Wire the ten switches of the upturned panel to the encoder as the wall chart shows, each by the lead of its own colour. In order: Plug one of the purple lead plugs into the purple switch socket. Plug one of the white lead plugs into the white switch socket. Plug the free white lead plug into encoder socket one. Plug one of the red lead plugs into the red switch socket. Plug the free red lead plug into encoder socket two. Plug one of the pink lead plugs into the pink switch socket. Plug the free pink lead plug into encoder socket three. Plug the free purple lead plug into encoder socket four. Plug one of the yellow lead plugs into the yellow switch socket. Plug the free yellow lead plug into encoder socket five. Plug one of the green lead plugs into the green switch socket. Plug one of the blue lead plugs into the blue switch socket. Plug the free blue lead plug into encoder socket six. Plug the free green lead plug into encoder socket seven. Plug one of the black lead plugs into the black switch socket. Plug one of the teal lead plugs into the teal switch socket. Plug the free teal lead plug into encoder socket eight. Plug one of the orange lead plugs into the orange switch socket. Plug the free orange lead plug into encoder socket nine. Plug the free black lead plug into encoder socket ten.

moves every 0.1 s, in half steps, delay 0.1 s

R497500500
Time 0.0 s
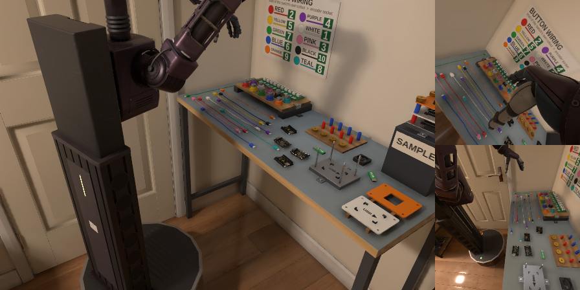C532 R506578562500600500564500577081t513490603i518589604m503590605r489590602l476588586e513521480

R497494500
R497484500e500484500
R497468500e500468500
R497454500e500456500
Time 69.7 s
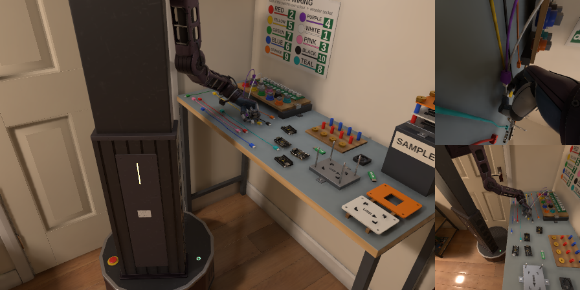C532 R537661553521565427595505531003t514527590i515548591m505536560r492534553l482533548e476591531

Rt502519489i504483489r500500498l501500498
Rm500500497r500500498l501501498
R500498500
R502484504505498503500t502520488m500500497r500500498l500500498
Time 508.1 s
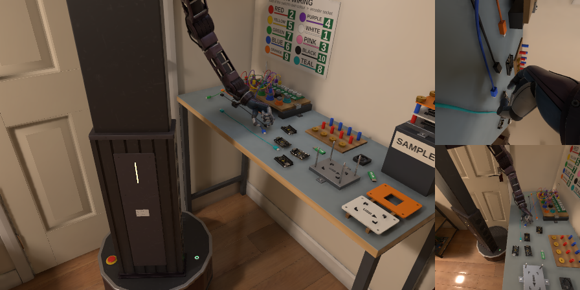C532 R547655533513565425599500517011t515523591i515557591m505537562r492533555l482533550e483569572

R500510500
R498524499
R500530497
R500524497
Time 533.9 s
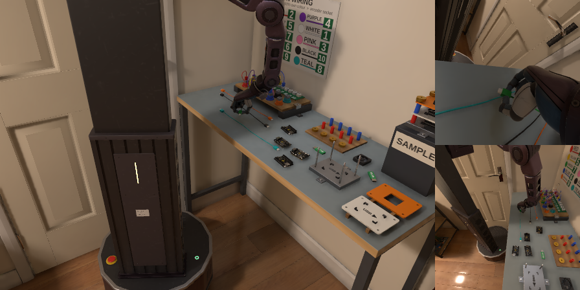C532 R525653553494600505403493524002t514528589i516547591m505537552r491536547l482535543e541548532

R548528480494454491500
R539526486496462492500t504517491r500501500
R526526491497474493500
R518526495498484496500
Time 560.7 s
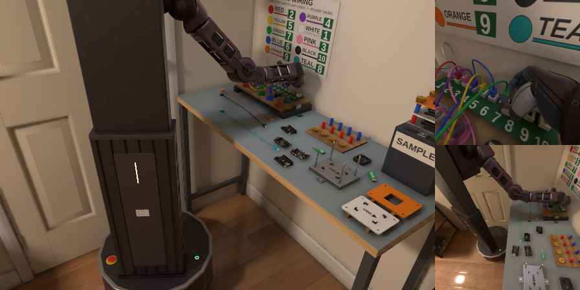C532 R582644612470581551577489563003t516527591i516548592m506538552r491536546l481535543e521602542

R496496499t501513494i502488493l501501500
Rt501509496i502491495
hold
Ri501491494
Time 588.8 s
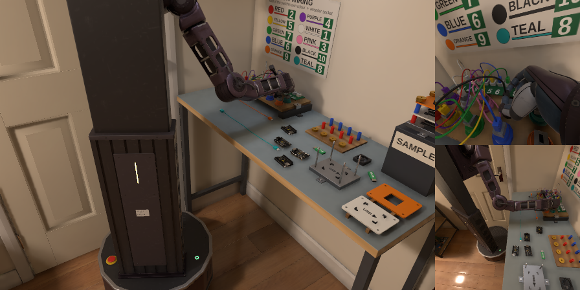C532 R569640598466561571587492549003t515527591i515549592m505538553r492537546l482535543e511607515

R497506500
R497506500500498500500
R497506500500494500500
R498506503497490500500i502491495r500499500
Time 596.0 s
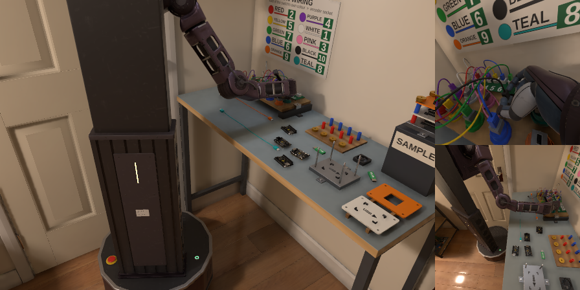C532 R569643598457556571582492557009t516523590i515552592m505538553r492536547l482535543e513607520

R521454453t499499500m500499506r500498505l501498503
R514438453m500498506r500499504l500498505e513476450
R494426442m500499506l500499503e499476428
R470422432500498497500m500500504r500500502l500500502e479478412
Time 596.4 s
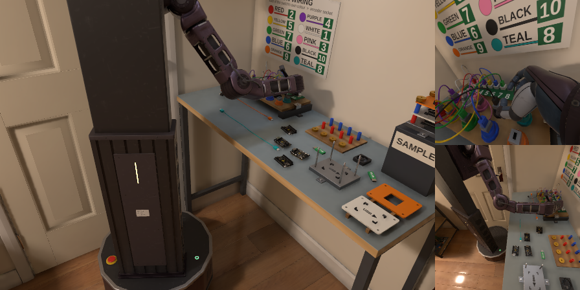C532 R573634589457556571582492556012t515522590i515556592m505536557r492534550l483533545e516604512

R442440437498492486500t499500500m500501503l500500501e460486415
R427464451494486471500
R425486467489480460500m500500501r500500502l500500501
R435498481487476456500l500500501
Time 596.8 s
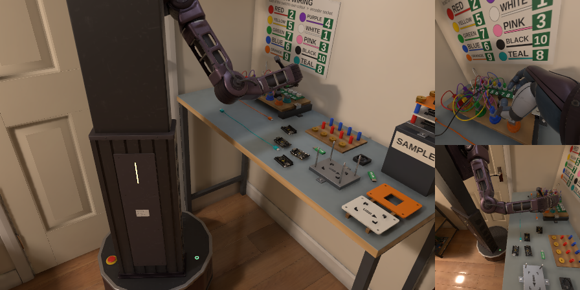C532 R564622576460562567579486560012t515522590i515556592m505537562r492534552l482533548e509600495

R444506492484472457500l500500501
R450510499482472456500r499500502l500500501
R454510502482470456500l500500502
R456512503484470457500
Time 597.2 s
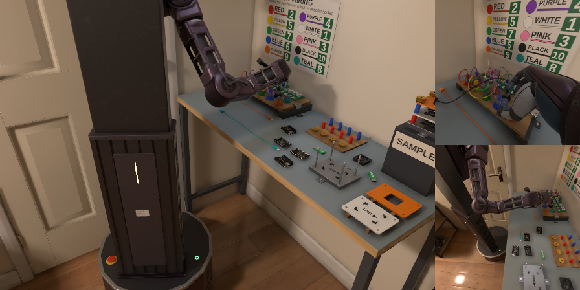C532 R553623573471579554560471575012t514522590i515556592m505536562r492534554l482533549e503599489

R460512504483468458500
R463514508483468458500
R464514509483466461500
R466514510485466462500
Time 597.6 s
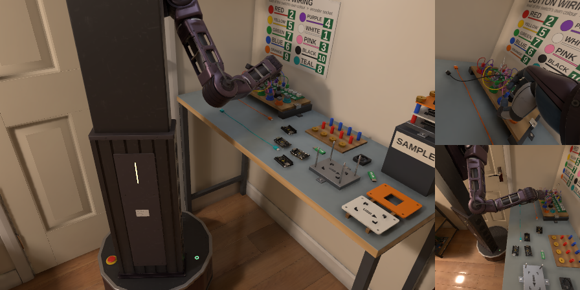C532 R546626573487591539533467589012t514522590i515556592m505536562r491534555l482533550e502598486

R464516509485464462500
R466516510485462462500
R465516512485460465500
R465516512489458468500
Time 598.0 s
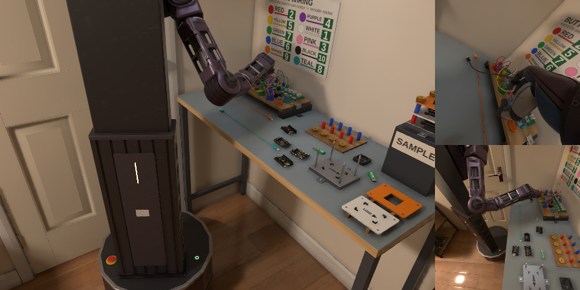C532 R540630574504596528501472596012t514522590i515556592m505536562r491534555l482533550e503595485

R463516511492456470500
R463516511495454472500
R464516509497452476500
R464514509499450477500
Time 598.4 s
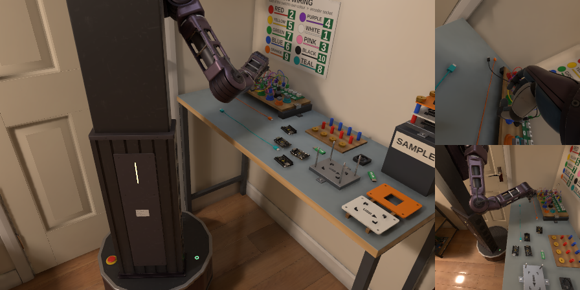C532 R533633576518595525466482592012t514522590i515556592m505536562r491534555l482533550e508593485

R463514508501450481500
R461514507504450483500
R461516507509448484500
R463514508510448485500e511502513
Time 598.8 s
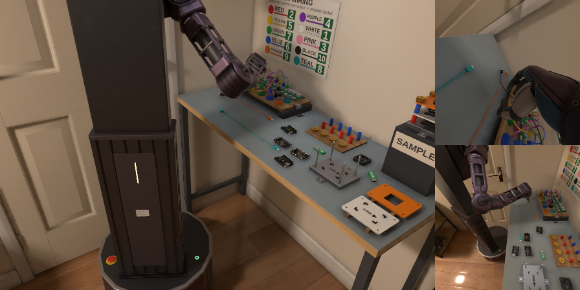C532 R526636578521592533435488575012t514522590i515556592m505536562r491534555l482533550e513589486

R464514506514450488500e507508515
R465516505515450489500
R465518505518450488500
R467518506521450488500
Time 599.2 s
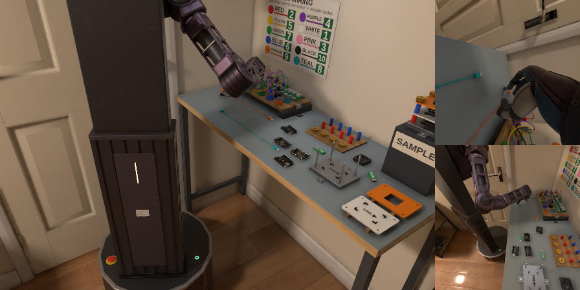C532 R519639579515586548412490546012t514522590i515556592m505536562r491534555l482533550e514590488

R465520505523450489500
R466522503524452490500
R469528502524454490500
R472532502525456488500
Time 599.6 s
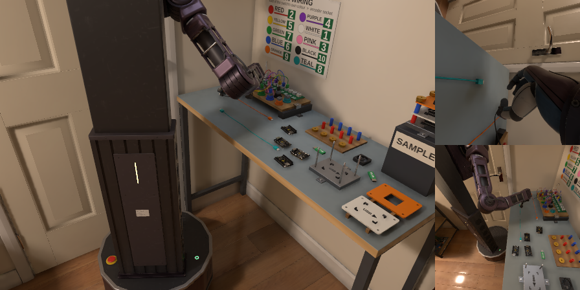C532 R512643580502577564401493512012t514522590i515556592m505536562r491534555l482533550e514593491

R474536502524462490500
R479540502519472494500
R486542502511484495500
R490538503
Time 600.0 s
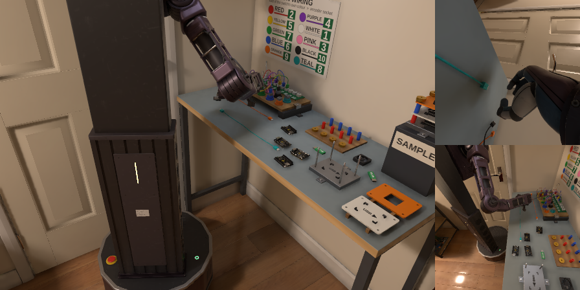C532 R507650581488565575401499485012t514522590i515556592m505536562r491534555l482533550e513598496

R494524501
hold
hold
hold
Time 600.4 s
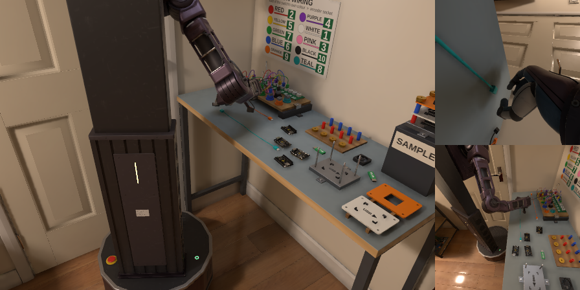C532 R506655581487564575402500482012t514522590i515556592m505536562r491534555l482533550e511600498

hold
hold
R498516499500498500500
R497532498
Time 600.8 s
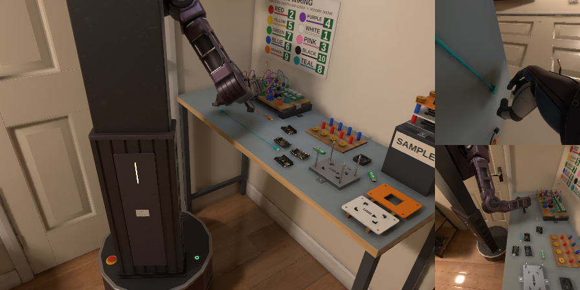C532 R506655581487565575402500482012t514522590i515556592m505536562r491534555l482533550e511600497

R497534498
R497524500
R497516500
R497510500
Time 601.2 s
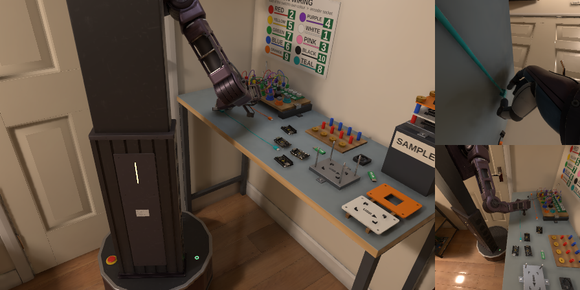C532 R505660580486564575402500482012t514522590i515556592m505536562r491534555l482533550e510602500

hold
R499502502i499500500
Rt501505500i500495500
hold
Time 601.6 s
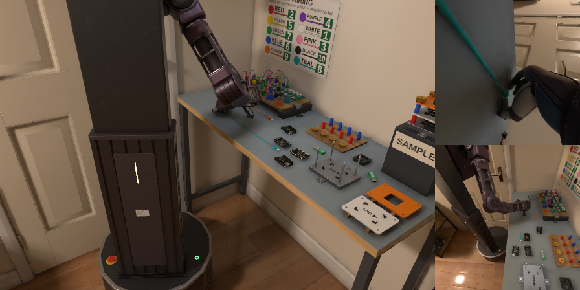C532 R505662580486564575402500482012t514522590i515556591m505536562r491534555l482533550e510603500

hold
Ri501495500
Ri500495500
Rt500502500
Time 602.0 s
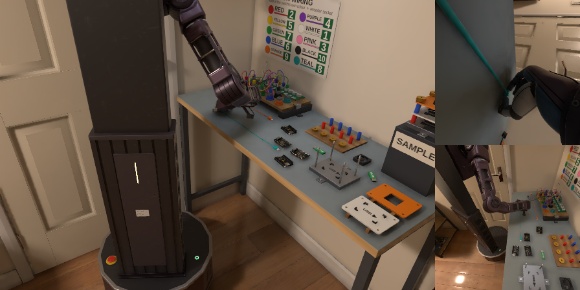C532 R505661580486564575402500482005t514526590i515552592m505536562r491534555l482533550e510603500

Rt500501499i500497498
Rt501508496i502491495m500500498r500500498l501500498
Rt502514492i503485490m500500497
Rt502515492i503484490r500500498
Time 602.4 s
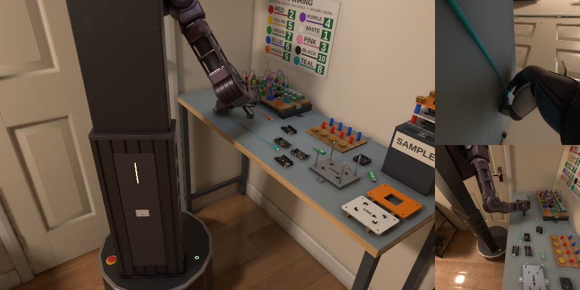C532 R505661580486564575402500482003t514527590i515550591m505536562r491534555l482533550e510603500

R500502500t502516492i503483490m500500497r500500498l501500498
Rm500500497r500500498
Ri503483489r500500498l500500498
Rm500500497r500500498l500500498
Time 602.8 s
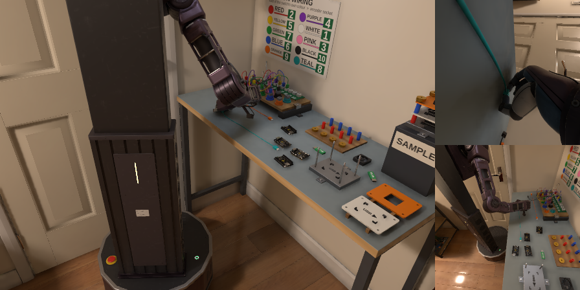C532 R505661580486564575402500482002t515528590i516550592m505536558r491534553l483533547e510602500

hold
Rt502516491m500500498r500500498l500500498
hold
Rm500501498r500501498l500501498
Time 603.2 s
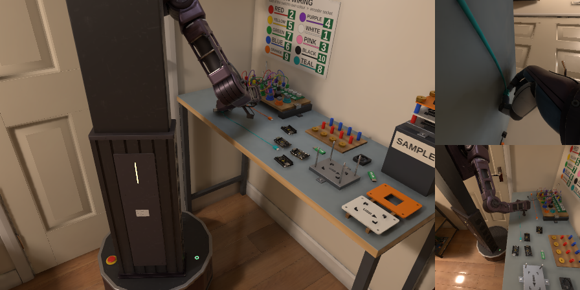C532 R505661580486564575402500482002t515528590i515550592m505536555r491534550l482533545e510602500

hold
hold
Rr500501498l500501499
hold
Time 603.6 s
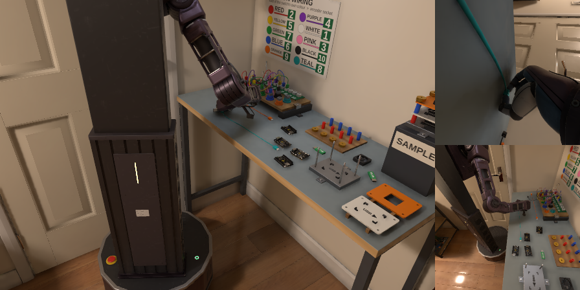C532 R505661580486564575402500482003t515528590i515550592m505537553r491535549l482534544e510602500

hold
hold
hold
hold
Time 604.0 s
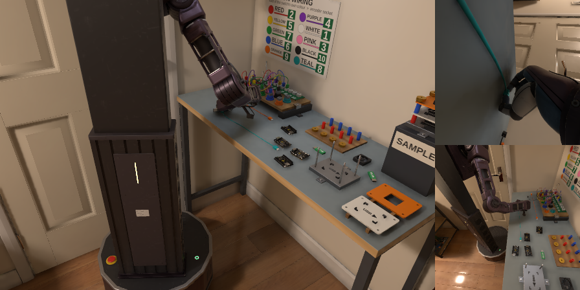C532 R505661580486564575402500482003t515528590i515550592m505537553r492536547l482535543e510602500

hold
hold
hold
R492490514
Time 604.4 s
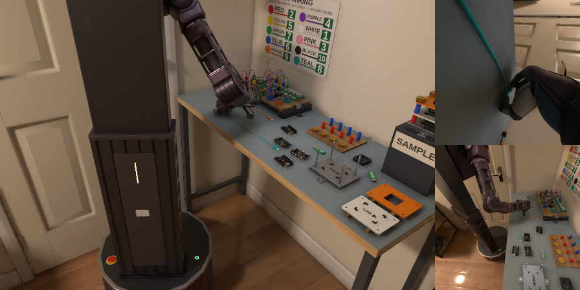C532 R505661580486564575402500482003t515528590i515550592m505537553r492536547l482535543e510602500

R486478530
R478474548t501514492i503484489r500501500
R472480556t501509496i503488493m500501499r500501499
R471488562t500506497i501491495
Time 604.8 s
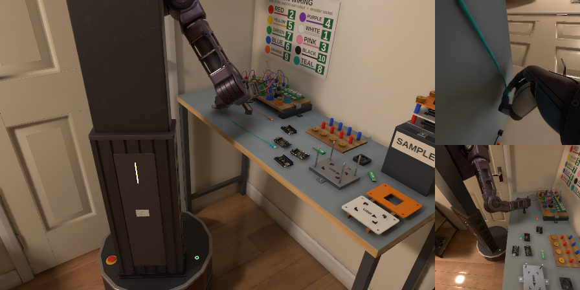C532 R503658585486565575402500482003t515528590i515550592m505537553r492536547l482535543e510603502

R468490566
R468488566i502491495
R469486561
R474486550
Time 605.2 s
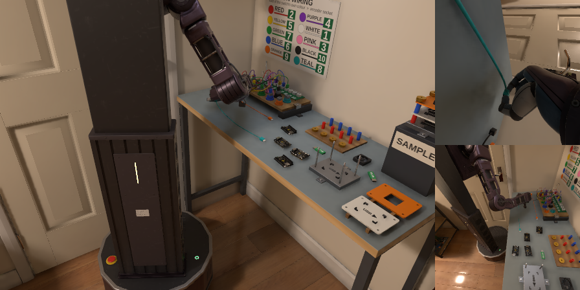C532 R497656598486565575402500482003t515528590i515549592m505538552r492536546l482535543e511606511

R479484539
R492478521498506503500
R504470505495516507500
R517462493490530510500
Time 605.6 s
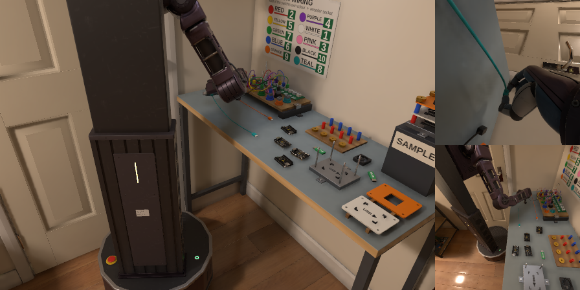C532 R494653606487565575401499483003t515528590i516549592m505538552r492536546l482535543e511608516

R526460487486540512500
R537460482484546516500
R543462481486550517500
R548466477486552517500m500500501
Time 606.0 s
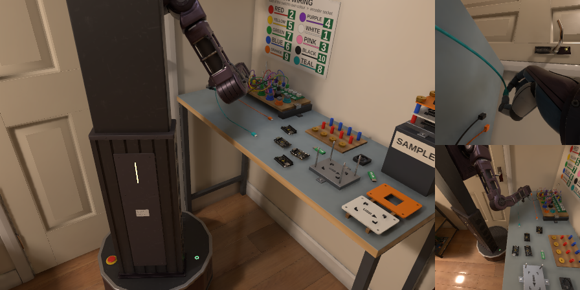C532 R499645604499571571401491508003t515528590i516549592m505538552r492536546l482535543e511606509

R551468477486552517500t501509497i502490494
R553470474488552516500t501511496i502488493
R554472472488554516500t501512494i502487491
R554474469490554517500t502514493i502485490
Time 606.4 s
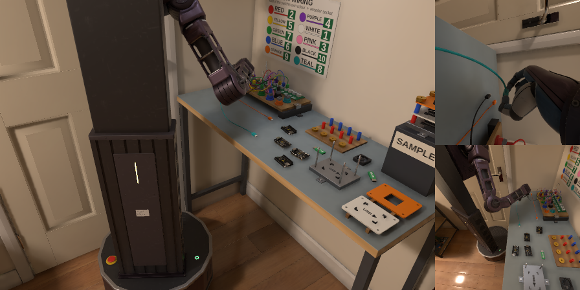C532 R510639599514578561412482544003t515528590i517549592m505538553r492536546l482535543e509603500

R554474469490552517500t502516492i502484488
R556476466492554519500t502516491i503483487
R555476463493554517500t502517491i504483488
R553478459495554518500
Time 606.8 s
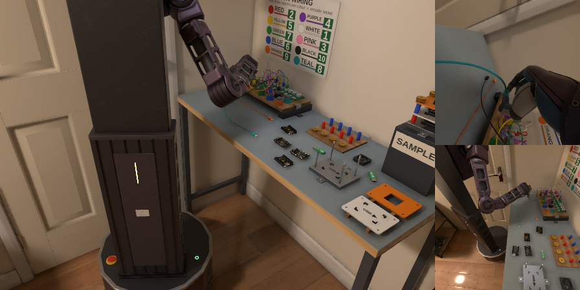C532 R522633592524584548437476574003t515528590i515549592m505538553r492536546l482535543e505602493

R552478458495552521500
R554480455497550522500e468506487
R553480452498550523500e470506491
R553482449499550526500e475504490
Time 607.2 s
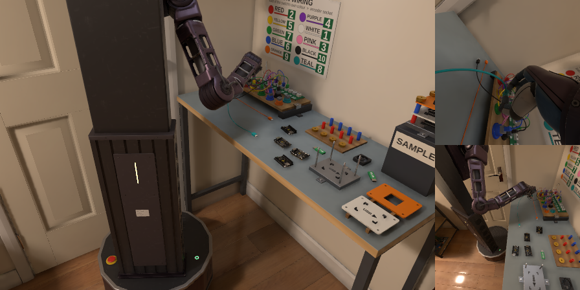C532 R534629582527590535472472592003t515528590i515549592m505538553r492536546l482535543e498602489

R554484448501548530500e484500491
R556486449504546532500e492500494
R557488454506544533500t502515492i504485489e498500499
R554492462507542535500t502512494i503487491
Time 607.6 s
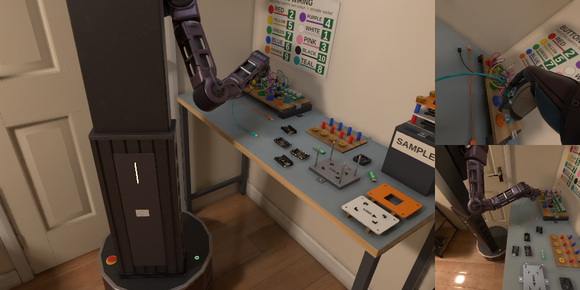C532 R545626571518594528510470595003t515528590i515549592m505538553r492536546l482535543e494602487

R556494469511540537500i503488492m500500499
R558498480511538540500t501509496i502490494
R561500489511538540500t500507497i502492495
R562504502511536540500t500508496i502491494
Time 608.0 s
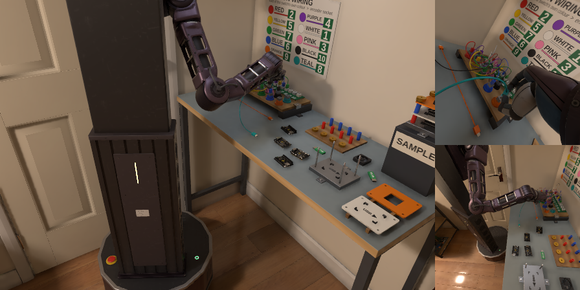C532 R556625564501595532544471585003t515528590i515549592m505538552r492536546l482535543e497602489

R562506512513536541500
R564510523512534542500t501510496i502489493m500500501
R563516532510534541500t501512495i503488492
R557524540508532540500t501514493i503486490
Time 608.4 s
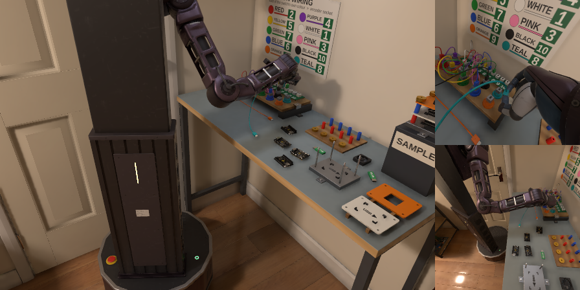C532 R569626566482589542570481569003t515528590i515549592m505538552r492536546l482535543e505603496

R548532546508528537500t501515492i503485489
R534538549506520529500t502517491i504483488
R519542545503514520500
R505542538500508510500t502518490i503482487
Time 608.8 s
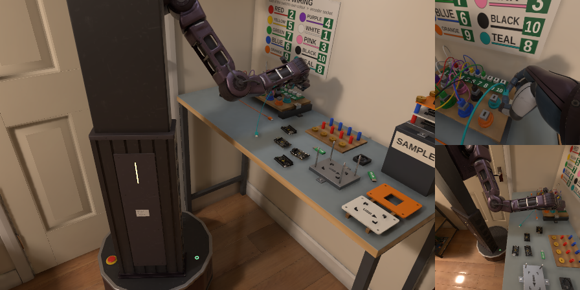C532 R579632575469580552584498553003t515528590i516549592m505538553r492536546l482535543e514603508

R495536528
R494522515
R495508507t501514493i503486490m500500499
Rt500509496i501490494l500501500
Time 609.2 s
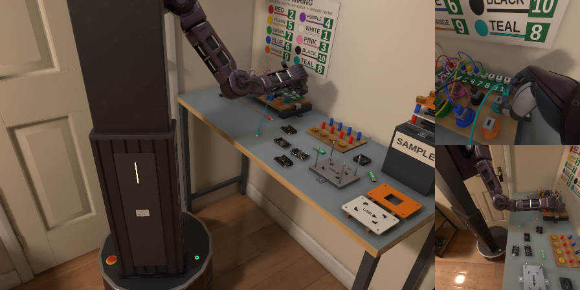C532 R579639581467578553586502551003t515528590i516549592m505538553r492536546l482535543e515604513

Rt501508497
hold
hold
R496502502497500498500
